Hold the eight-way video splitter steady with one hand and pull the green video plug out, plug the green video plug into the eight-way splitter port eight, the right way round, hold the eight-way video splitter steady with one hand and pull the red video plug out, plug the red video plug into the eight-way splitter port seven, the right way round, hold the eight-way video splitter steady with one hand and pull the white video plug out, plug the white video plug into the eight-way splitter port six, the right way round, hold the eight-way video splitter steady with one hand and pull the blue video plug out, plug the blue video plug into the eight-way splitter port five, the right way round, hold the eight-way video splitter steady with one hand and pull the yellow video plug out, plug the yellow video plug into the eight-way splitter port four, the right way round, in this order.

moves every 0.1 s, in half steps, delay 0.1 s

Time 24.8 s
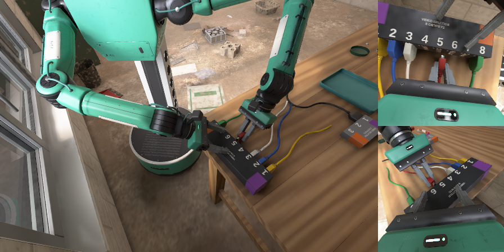C552 R521638342586551499499500400074e386596370 L534648351459587471443500582014e584550439

L464500542
L475500523
L487502509e496490493
Le497494495
L499500498
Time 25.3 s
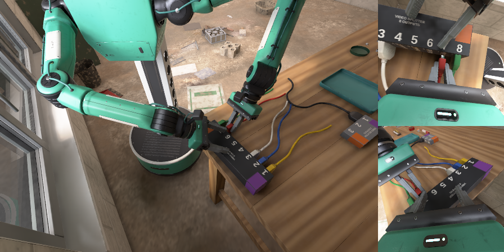C552 R521638342586551499499500400074e387596370 L527648360459587472443500582014e582542440

hold
hold
L500500500
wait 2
L497500497
L493500494
L489500493
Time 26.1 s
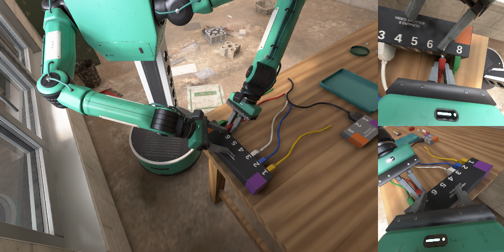C552 R521638342586551499499500400074e387596370 L526648359459586472443500582014e582542440

L489500493
L490500491
L488500491
R496538499 L488500491
hold
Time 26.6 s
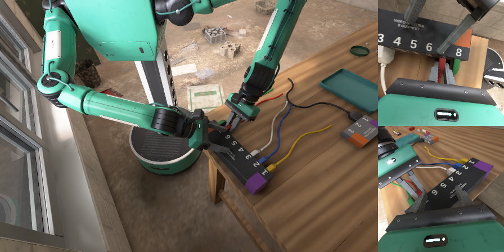C552 R522638342586551499499500400074e387596370 L525648358459587472443499582014e582543438

hold
L486500490
R498538501 L481500487
L483500487
L484500490
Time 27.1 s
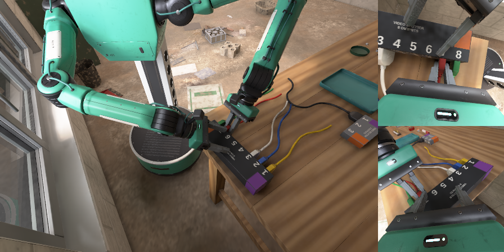C552 R522638342586551499499500400074e387596370 L524648358460587472443499582014e582544437

hold
R496538501 L486500490
R494538498 L491500494
R491538496 L497500497
R491538496 L500500500
hold
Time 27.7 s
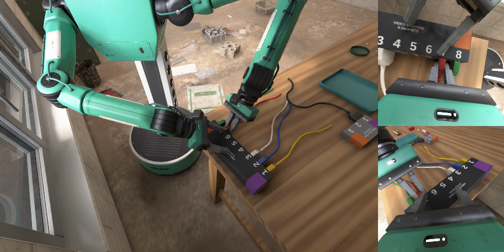C552 R521638342586551499499500400074e386596370 L524648358459587472443499582014e582544438

R496538501
R499538504
hold
hold
L502500501500500500510
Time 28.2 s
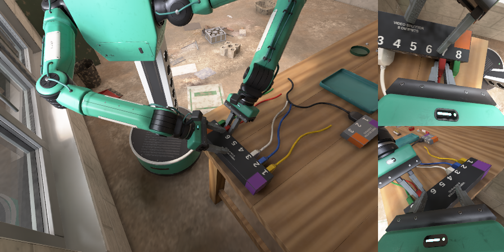C552 R521638341586551499499500400074e386596370 L524648358459587472443500582014e582544438

R496538499 L500500500500500500508
hold
hold
R496538501 L501498498
L505488503
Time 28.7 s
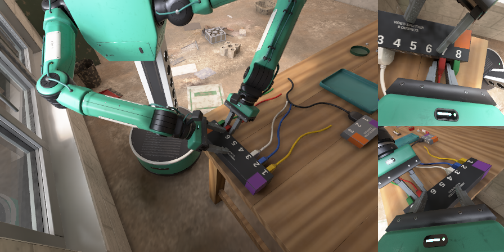C552 R521638341586551499499500400074e386596370 L524647358459587472443500582022e582544438

L512476509
L515466512
L521464508
L531474485
L540486457
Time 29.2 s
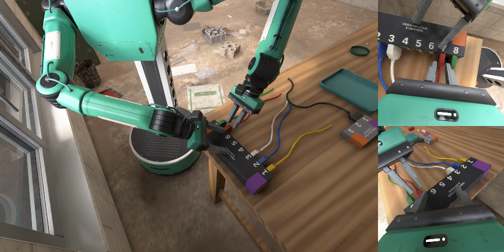C552 R521638341586551499499500400074e386596370 L528640359459587472443500582022e581538443

L550494435
L558498420
L557502418
L549506422
L534510441
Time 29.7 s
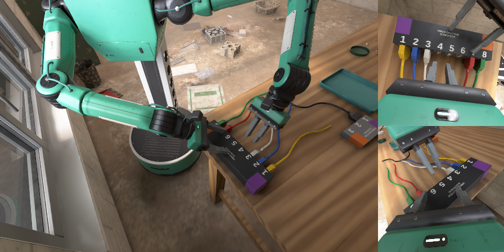C552 R521638341586551499499500400074e386596370 L543639340459587472443499582022e584552439

L520512464
L508506484498498499500
L502502494
hold
hold
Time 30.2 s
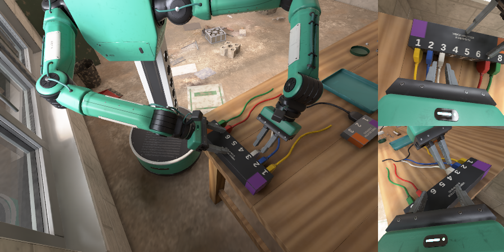C552 R521638341586551499499500400074e386596370 L546641333459586471442500582022e586563435

L493512494
L486522490
L484528490
L488526491
L489520493500502500500
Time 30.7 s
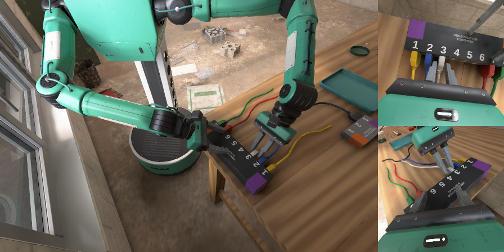C552 R521638341586551499499500400074e386596370 L544645331459586471442500582022e586568434

L493514496
hold
L498502499
L500500500500500500478
hold
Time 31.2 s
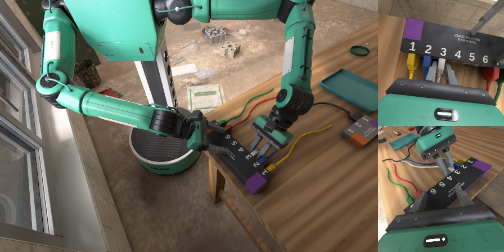C552 R521638341586551499499500400074e386596370 L542648331459586471443500582022e586573433

L500502500
hold
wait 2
R494538500 L507500506
R494538498 L514500510
R494538498 L521500514
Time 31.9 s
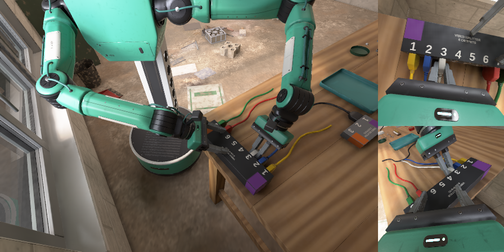C552 R520638341586551499499500400074e386596370 L543648330458586471443500582014e586572433

R497538503 L524500519
R500538506 L518500527
L496500530
R498538501 L470500544
R499538502 L453500562e492428514
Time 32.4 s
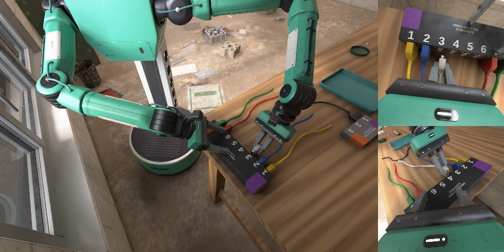C552 R521638342586551499499500400074e386596370 L546648336459586471443500582014e586563435

R501538504 L447500569
R501538504 L448500563
L462500542
L477502523
L489502510
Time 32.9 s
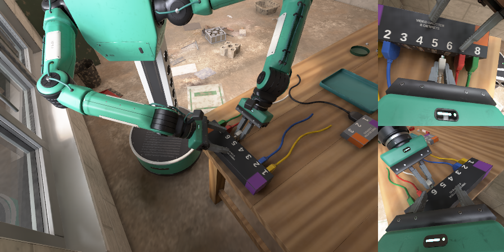C552 R521638342586551499499500400074e387596370 L532647352459586471443500582014e583547439

L496500501
R496538501
hold
hold
hold
L497500497
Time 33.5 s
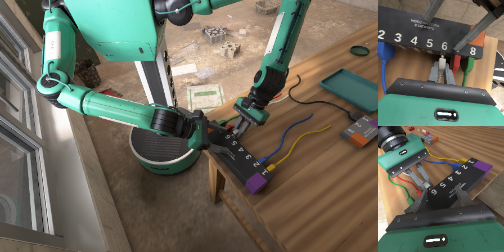C552 R521638342586551499499500400074e387596370 L531648353459586471443500582014e583547439

L491500494
L490500491
L490500491
L488500491
L486500490
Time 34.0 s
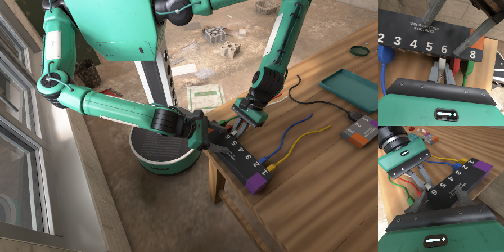C552 R522638342586551499499500400074e387596370 L530647352459587472443500582014e583548438

R496538499 L488500491
hold
R494538498 L488502491
hold
R496538501 L493502494
